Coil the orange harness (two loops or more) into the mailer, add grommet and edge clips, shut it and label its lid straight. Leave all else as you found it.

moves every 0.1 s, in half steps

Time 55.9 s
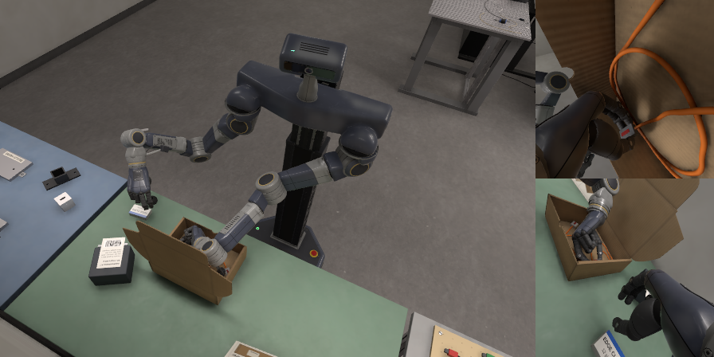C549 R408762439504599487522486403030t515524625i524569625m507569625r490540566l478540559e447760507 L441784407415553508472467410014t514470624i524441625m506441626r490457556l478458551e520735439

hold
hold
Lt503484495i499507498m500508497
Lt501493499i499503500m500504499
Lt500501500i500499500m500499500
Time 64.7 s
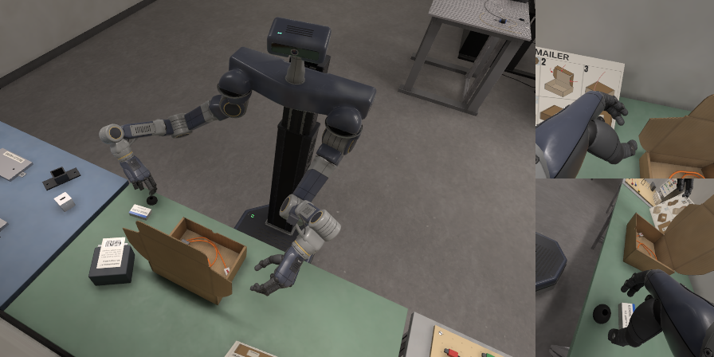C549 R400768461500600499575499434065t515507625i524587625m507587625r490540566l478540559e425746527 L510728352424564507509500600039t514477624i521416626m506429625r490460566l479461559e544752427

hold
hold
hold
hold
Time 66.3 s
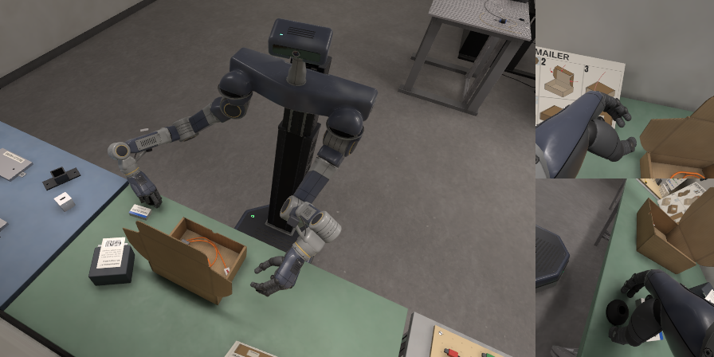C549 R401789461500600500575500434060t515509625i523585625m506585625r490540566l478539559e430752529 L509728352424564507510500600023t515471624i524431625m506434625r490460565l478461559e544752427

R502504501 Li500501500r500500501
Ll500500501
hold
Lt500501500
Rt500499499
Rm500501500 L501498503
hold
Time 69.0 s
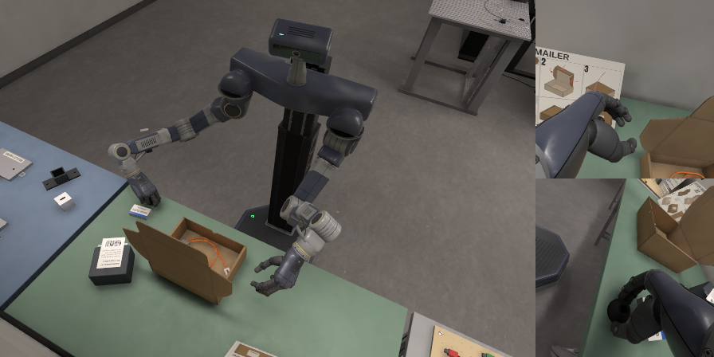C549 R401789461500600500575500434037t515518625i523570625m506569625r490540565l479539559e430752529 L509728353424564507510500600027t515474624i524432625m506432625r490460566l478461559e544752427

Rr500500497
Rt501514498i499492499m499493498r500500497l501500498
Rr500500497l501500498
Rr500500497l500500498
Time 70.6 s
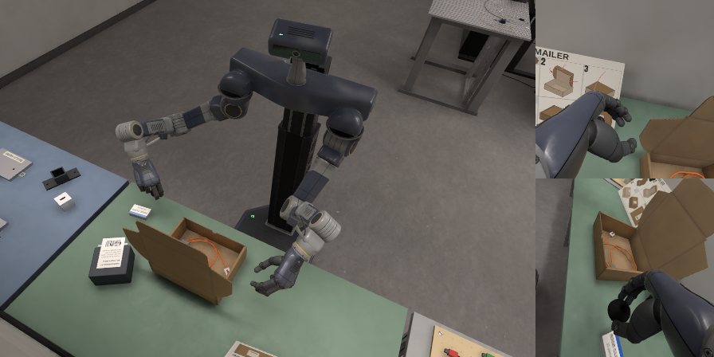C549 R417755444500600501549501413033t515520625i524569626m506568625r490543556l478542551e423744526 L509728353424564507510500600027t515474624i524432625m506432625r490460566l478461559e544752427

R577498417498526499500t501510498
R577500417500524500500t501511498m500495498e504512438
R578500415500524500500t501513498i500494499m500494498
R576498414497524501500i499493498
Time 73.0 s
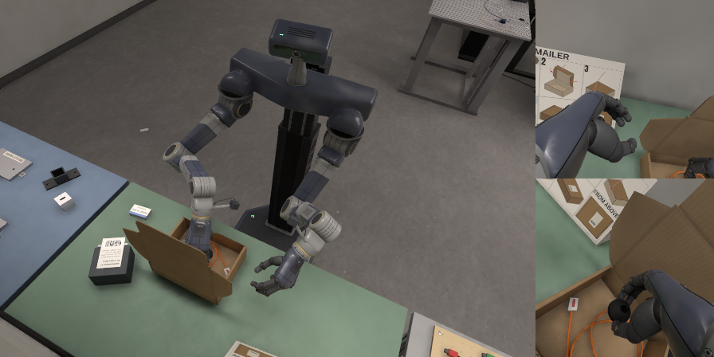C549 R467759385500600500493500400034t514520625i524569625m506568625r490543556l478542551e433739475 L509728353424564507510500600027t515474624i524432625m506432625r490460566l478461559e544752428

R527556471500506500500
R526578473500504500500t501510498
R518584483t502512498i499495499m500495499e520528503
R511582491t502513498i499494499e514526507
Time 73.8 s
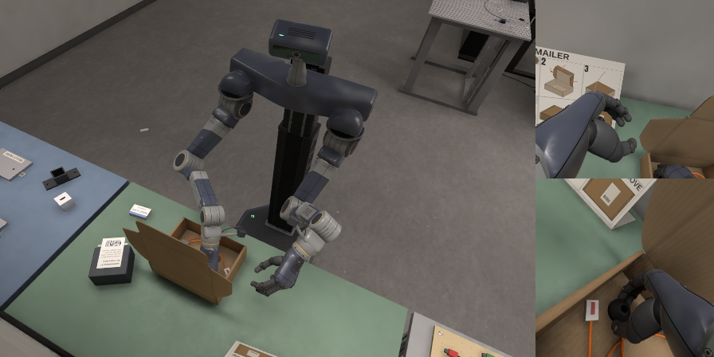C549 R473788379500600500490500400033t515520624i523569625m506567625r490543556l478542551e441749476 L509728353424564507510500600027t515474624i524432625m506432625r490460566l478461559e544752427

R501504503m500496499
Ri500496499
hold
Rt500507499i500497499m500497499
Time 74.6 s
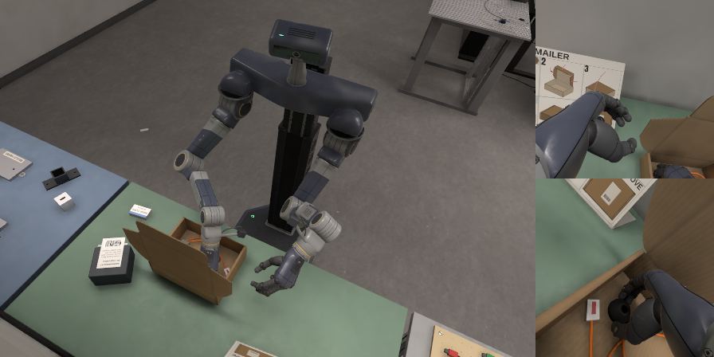C549 R473788379500600500490500400038t515517624i523571625m506570625r490543556l478542551e441749476 L509728352424564507510500600027t515474624i524432625m506432625r490460566l478461559e544752427

Rt500496500i500504500m500504500
Rt500491500i500511500m500513500r500498504l500498504
Rt500495500i500510500l500499503
Rr500498506l501498505
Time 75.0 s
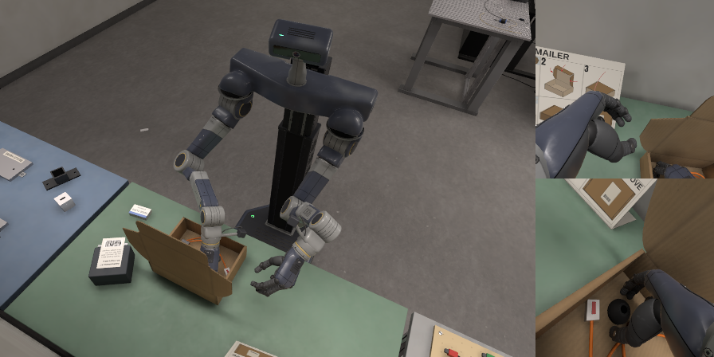C549 R473788379500600500490500400056t514511624i523582625m506582626r490541559l478541554e441749476 L509728353424564507510500600027t515474624i524432625m506432625r490460566l478461559e544752427

Rl501500503
Rr500500504l500500503
Rr500500502l500500502
Rr500500502
Rr500500502l500500501
Rl500500501
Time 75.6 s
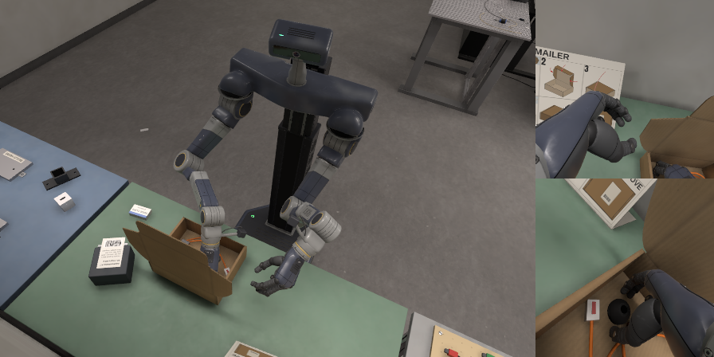C549 R473788379500600500490500400057t514511624i523583625m506583626r490541565l478540558e441749476 L509728353424564507510500600027t515474624i524432625m506432625r490460566l478461559e544752427

R501492504t501496500i500504500m500504500r500499501
R499458510t501495500i500505500m500505500
R496418518l501499501
R493398525502502501500t500498500e474462489
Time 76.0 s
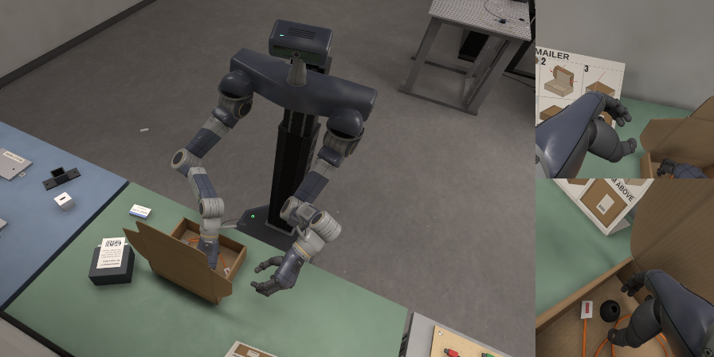C549 R472776382500600500490500400066t515506624i523587625m506588625r490540566l479539559e440747476 L509728352424564507510500600027t515474624i524432625m506432625r490460566l478461559e544752427

R487398532505504498500e473456486
R470410545518512491500e474456489
R450428559530520481500e473460497
R429452566529518470500
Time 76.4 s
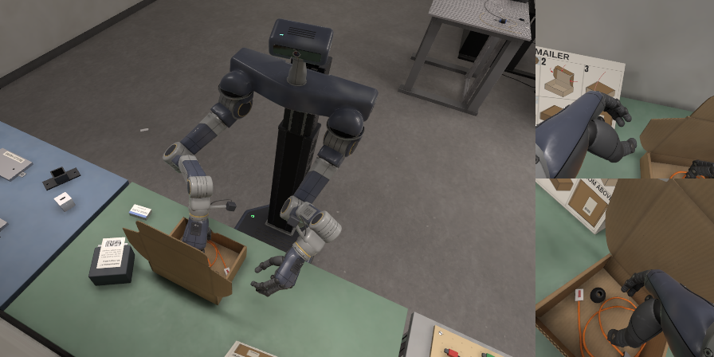C549 R464758392511598514481515403067t515506624i523587625m506588625r490540566l479539560e433738474 L509728352424564507510500600027t515474624i524432625m506432625r490460566l478461559e544752428

R410476571524514460500
R401492574516506455500
R395502572504500453500
R396508568487496458500e487538580
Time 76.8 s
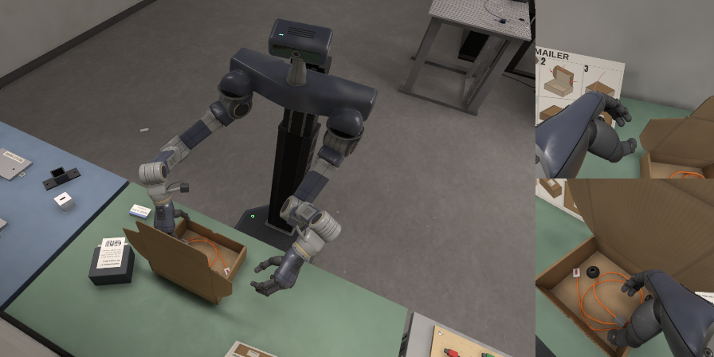C549 R443757408543588519485528405067t515506624i523587625m506588625r490540566l479539560e428743488 L509728353424564507510500600027t515474624i524432625m506432625r490460566l478461559e544752428

R400512569475496468500e497540583
R405516573468498487500
R411522575466504507500
R417526575472508526500
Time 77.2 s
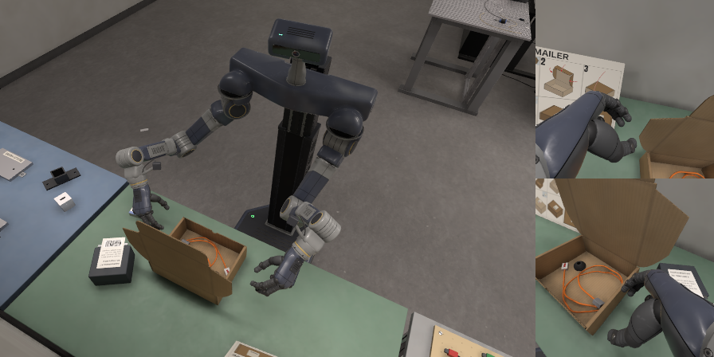C549 R422761423547588498486505401067t515506624i523587625m506588625r490540566l479539560e430753507 L509728353424564507510500600027t515474624i524432625m506432625r490460566l478461559e544752428

R420528574482512540500
R420524572495514547500e524524559
R420520572505514546500e513510549
R417516569514514545500e502498539
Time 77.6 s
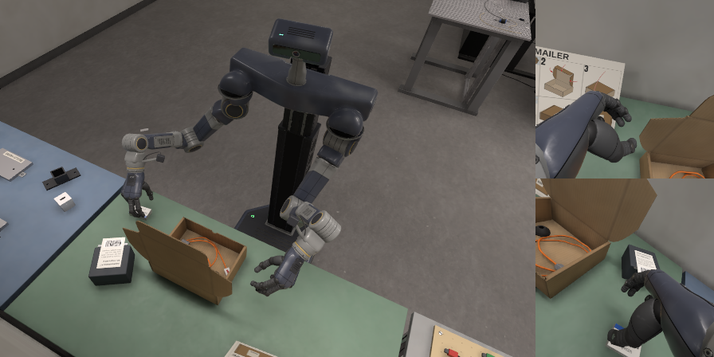C549 R402767439515599493476496403067t515506624i523587625m506588625r490540566l479539560e436759521 L509728353424564507510500600027t515474624i524432625m506432625r490460566l478461559e544752427

R420512559521514539500
R452504536515508524500
R485500514
R501498503
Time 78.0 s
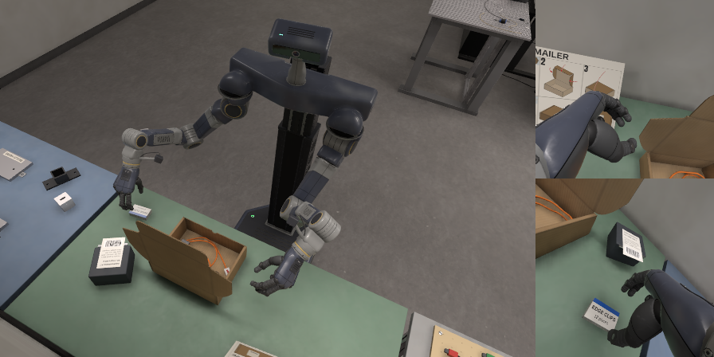C549 R393768445500600500471500404067t515506624i523587625m506588625r490540566l479539560e435758524 L509728353424564507510500600027t515474624i524432625m506432625r490460566l478461559e544752427

hold
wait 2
R504498499
hold
R504496499
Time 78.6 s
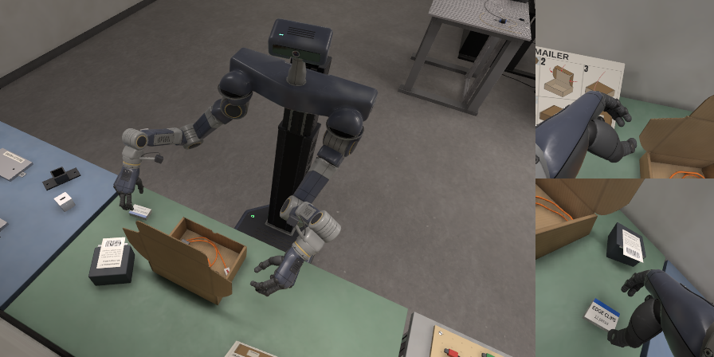C549 R393768445500600500471500404067t515506624i523587625m506588625r490540566l479539560e435758524 L509728353424564507510500600027t515474624i524432625m506432625r490460566l478461559e544752427

hold
R504498501
hold
R502512501500502500500t500503500i500498500m500499500
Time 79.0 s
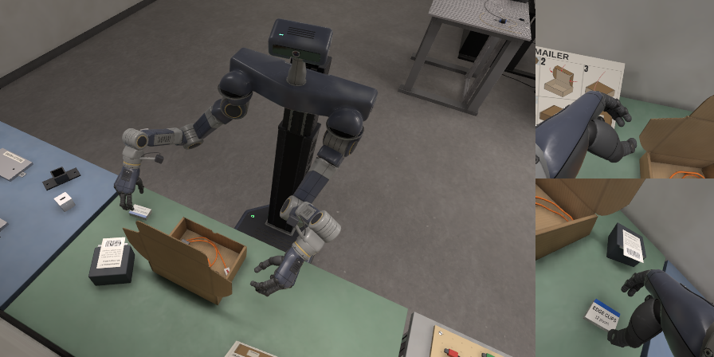C549 R393768445500600500471500404067t515506624i523587625m506588625r490540566l479539560e435758524 L509728353424564507510500600027t515474624i524432625m506432625r490460566l478461559e544752427

R502538501t500508500i500496500m500496499r500501498l500500499
R502554501t500503500i500499500m500499500r500501500l500501500
R502556501t500499500i501500500m500499500r500500501l500500501
R502550501i500501500l500500501
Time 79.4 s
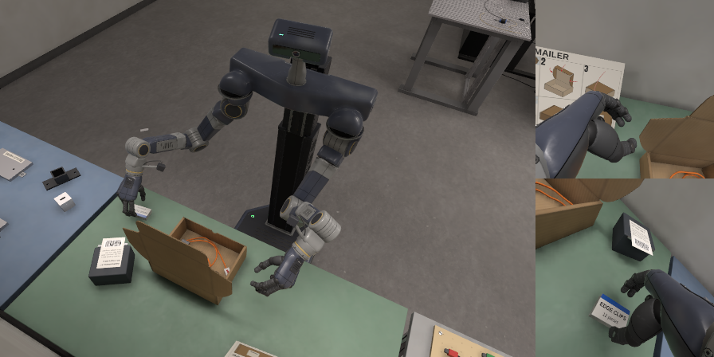C549 R393780445500600501471501404062t515509624i524585625m506586625r490540566l479539560e440762525 L509728353424564507510500600027t515474624i524432625m506432625r490460566l478461559e544752427

R501544503
R501538503
R502534501
R502526501
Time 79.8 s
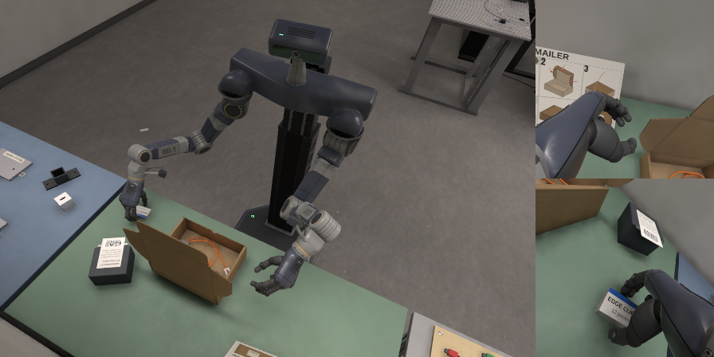C549 R393789445500600501471501404062t515508624i523586625m506586625r490540566l479539560e445765525 L509728353424564507510500600027t515474624i524432625m506432625r490460566l478461559e544752427

hold
hold
Rt500504500i500496500m500496500
Rt500505500i500495500m500495500
Rt500505500i500495500
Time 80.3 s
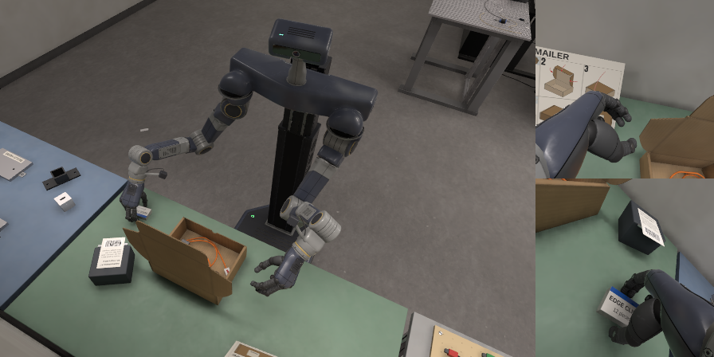C549 R393789445500600500471500404057t515511624i523583625m506583625r490540566l479539560e446766525 L509728353424564507510500600027t515474624i524432625m506432625r490460566l478461559e544752427

R504500501t500504500i500495500m500495500
Rt500504500i500495500m500495500
Rt500504500i500495500m500495500
Rt500504500i500495500m500495500
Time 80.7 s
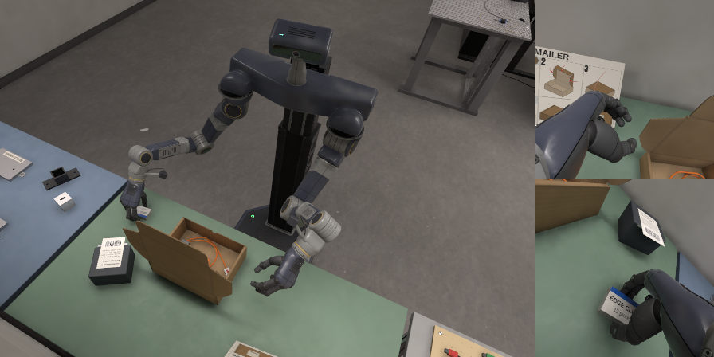C549 R393789445500600500471500404047t515516624i523578625m506577625r490540566l479539560e446766525 L509728353424564507510500600027t515474624i524432625m506432625r490460566l478461559e544752427

Rt500504500i500495500m500496500
Rt500504500i500495500m500495500
Rt500499500i500495500m500501500
Rt500501500i500499500m500499500
Rt500506499i500498499m500498499r500500499l500500499
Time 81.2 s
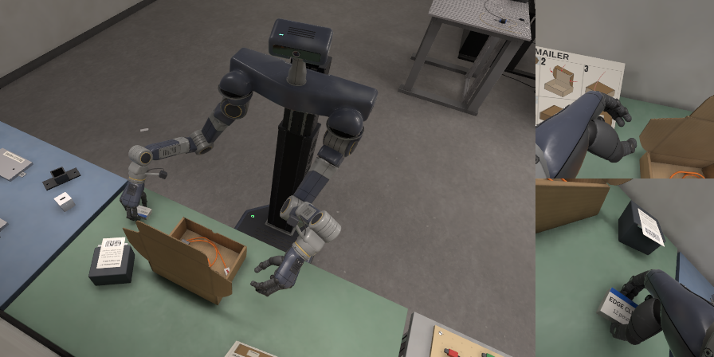C549 R393789445500600500471500404043t515516625i524574626m506574625r490540566l478539560e446766525 L509728353424564507510500600027t515474624i524432625m506432625r490460566l478461559e544752427

Rt501512498i500496499m500495499r500500497l501500497
Rt501515497i499494499m500494498
Rt501513498r500500497l501500497
Ri499493499m500493498r500500497
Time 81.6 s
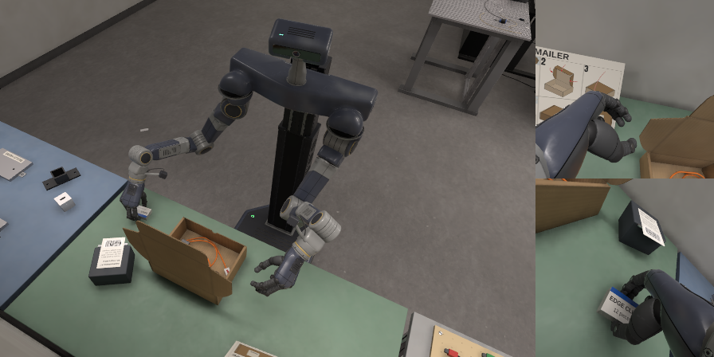C549 R393789445500600500471500404040t515518624i523574625m506574625r490540563l479539556e446766525 L509728353424564507510500600027t515474624i524432625m506432625r490460566l478461559e544752427

Rr500500497l501500498
Rt500513498r500500497l500500498
hold
R501492503r500501497l500500498
R504454501e475484504
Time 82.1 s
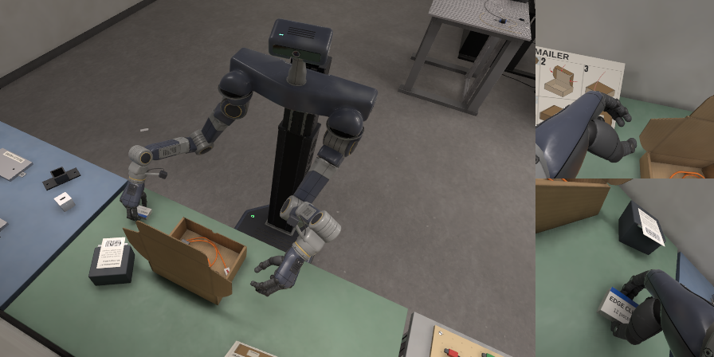C549 R393789445500600501471501404040t515518624i523573625m506574625r490540559l479539554e446766525 L509728353424564507510500600027t515474624i524432625m506432625r490460566l478461559e544752427

R507410498l500501498e455470502
R510392497t501513498r499501498e447462494
R513392494500498500500 L504498501
R519404488
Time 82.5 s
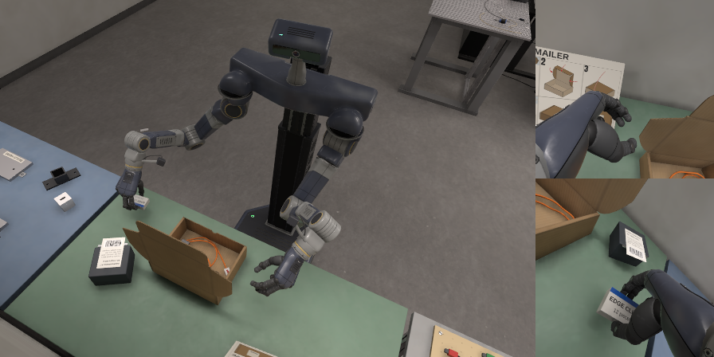C549 R395768444500600500471500404040t515518624i523573625m506574625r490541557l478540552e435758524 L509728353424564507510500600027t515474624i524432625m506432625r490460566l478461559e544752427

R532422475500498500500r500502499l500501499
R548446457
R564468442500498500500
R577486429e490488454
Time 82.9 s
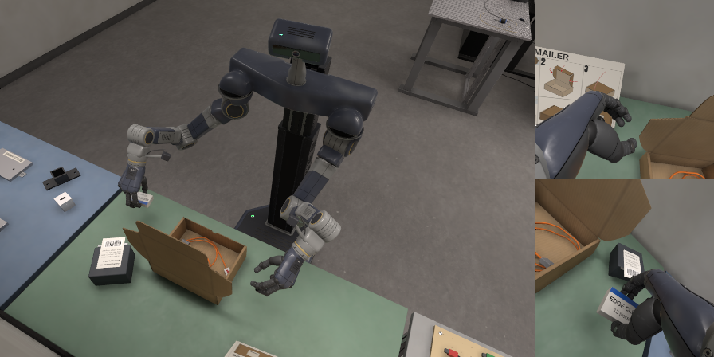C549 R404756435500600500472500404040t515518624i523573625m506574625r490543556l478541551e429753517 L509728353424564507510500600027t515474624i524432625m506432625r490460566l478461559e544752427

R585494424500498500500e494490449
R588498422498496499500e497492442
R589500420e499490436
R587498420500498500500
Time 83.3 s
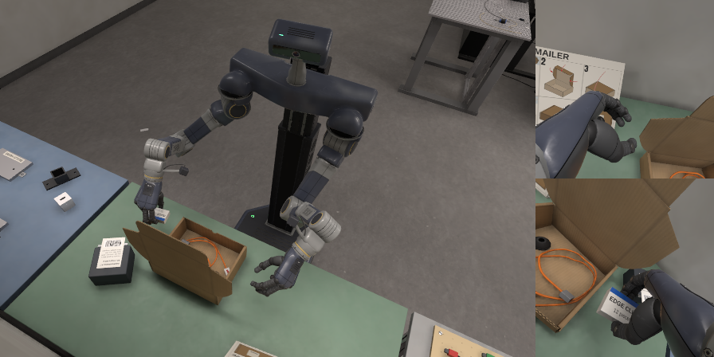C549 R423755418500600500474500403040t515518624i523573625m506574625r490543556l478541551e428751505 L509728353424564507510500600027t515474624i524432625m506432625r490460566l478461559e544752427

R584500423500498500500
R577510429
R567518440498498499500
R541512467
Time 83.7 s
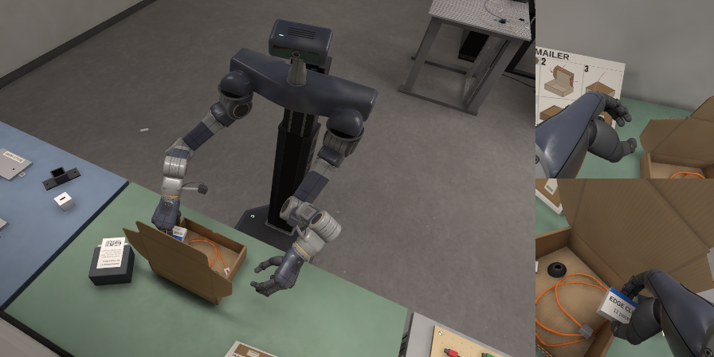C549 R440757402500600501476501403040t515518624i523573625m506574625r490543556l478541551e431749491 L509728352424564507510500600027t515474624i524432625m506432625r490460566l478461559e544752427

R513504492
hold
hold
hold
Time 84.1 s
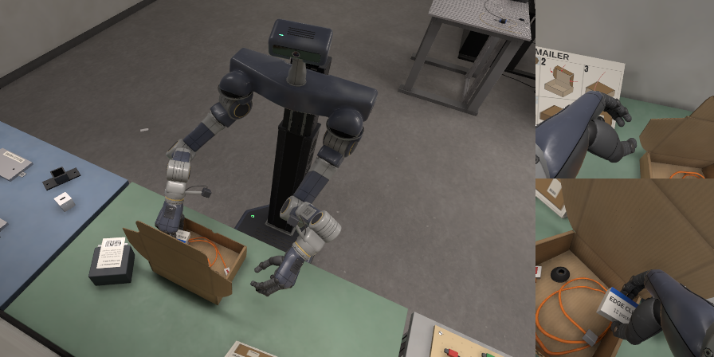C549 R441758401500600500476500403040t515518624i523573625m506574625r490543556l478541551e432749490 L509728353424564507510500600027t515474624i524432625m506432625r490460566l478461559e544752427

R502498501
hold
R499498502
hold
hold
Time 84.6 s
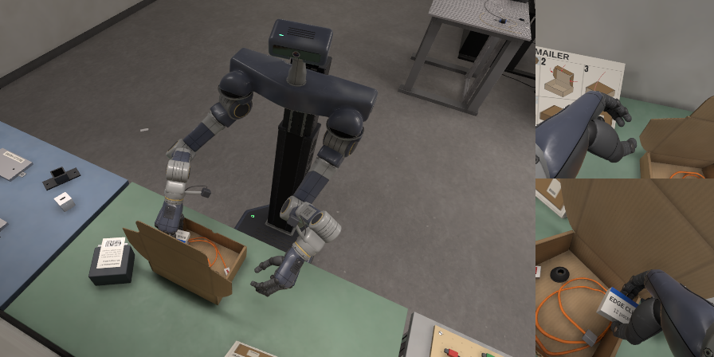C549 R441758400500600500476500403040t515518624i523573625m506574625r490543556l478541551e432749490 L509728353424564507510500600027t515474624i524432625m506432625r490460566l478461559e544752427

hold
R520524486
R535554472e518512491
R532576473
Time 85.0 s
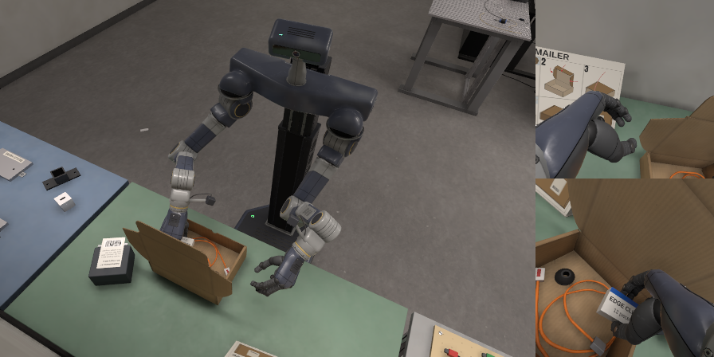C549 R445766396500600500476500403040t515518624i523573625m506574625r490543556l478541551e434750489 L509728352424564507510500600027t515474624i524432625m506432625r490460566l478461559e544752427

R520586484499500502500
R513584492
R508574494
R505558498
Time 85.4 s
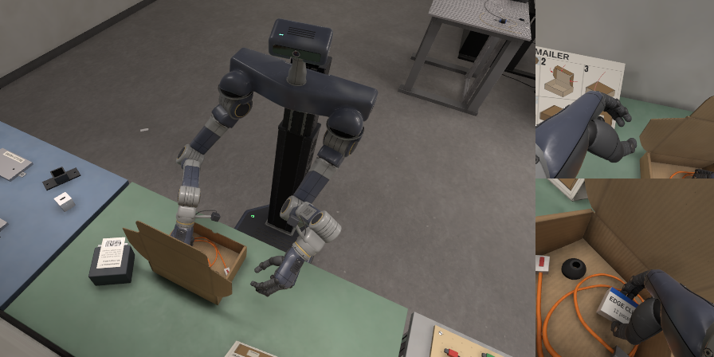C549 R448784394500600501476501403040t515518624i523573625m506574625r490543556l478541551e440757492 L509728353424564507510500600027t515474624i524432625m506432625r490460566l478461559e544752428

R504542501
R501522503
hold
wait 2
Rt501507499i500497499m500497499
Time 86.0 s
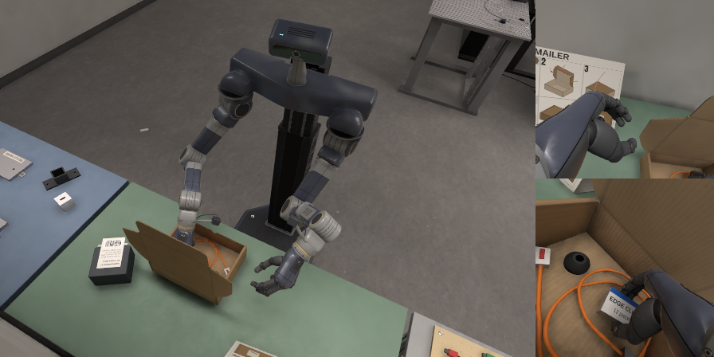C549 R448788394500600500476500403040t515518624i523573625m506574625r490543556l478541551e442760494 L509728352424564507510500600027t515474624i524432625m506432625r490460566l478461559e544752428

Rt500501500i500499500m500499500
Rt500498500i500501500m500501500
Rt500497500i500503500m500503500
Rt500497500i500504500m500504500
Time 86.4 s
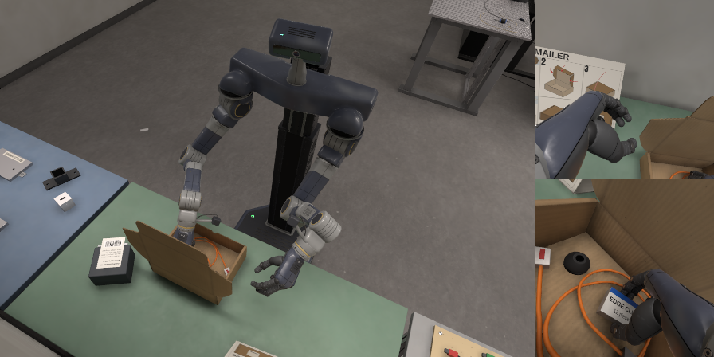C549 R448788394500600500476500403045t515516624i524575625m507575625r490543556l478541551e442760494 L509728352424564507510500600027t515474624i524432625m506432625r490460566l478461559e544752428

Rt500494500i500508500m500507500r500499502l500499501
Rt500495500m500506500r500497503l501497503
Rt500497500r500498506l501498505
Rm500502500r500499504
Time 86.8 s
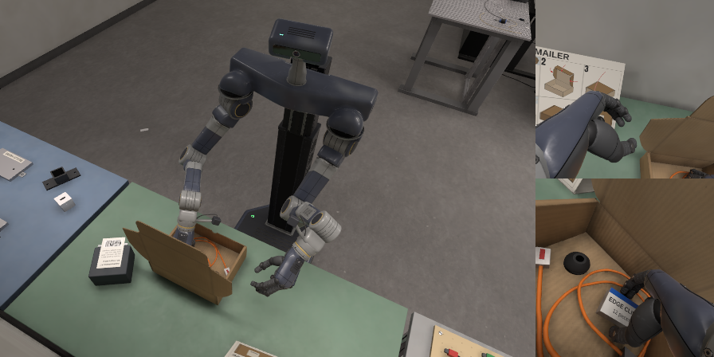C549 R448788394500600500476500403057t515510624i524583625m507582625r490540559l479539554e442760494 L509728352424564507510500600027t515474624i524432625m506432625r490460566l478461559e544752428

hold
Rr500500502l500500502
hold
Rr500500502l500500502
Rr500500502l501500502
Rr500500502
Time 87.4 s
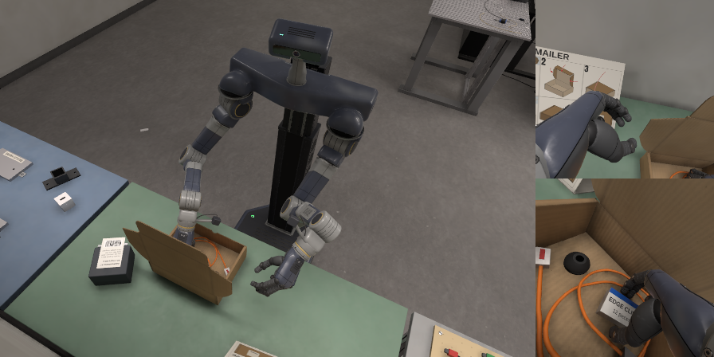C549 R448788394500600500476500403058t515510624i524583625m507583625r490540564l479539559e442760494 L509728352424564507510500600027t515474624i524432625m506432625r490460566l478461559e544752428

R501478504r500500502e487490495
R496438511
R492408516
R492402518501500498500
